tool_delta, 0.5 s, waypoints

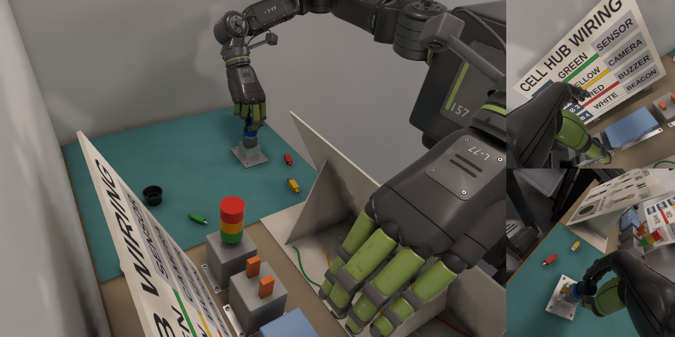R 23 482 758, 0 100 0, 42 0 -91, 21, tips 15 28 124, 24 64 125, 6 64 125, -10 43 56, -22 42 51. L 133 265 191, 0 100 0, 87 0 50, 96, tips 15 12 123, 21 -106 124, 4 -106 125, -13 -107 122, -28 -104 102. Base. Camera 588, 4 64 77, 100 -6 0

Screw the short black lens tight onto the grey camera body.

R499500501500500500515t500491500i500510500m500509500r500499502l500499501 L500500501500500500500 B500500500
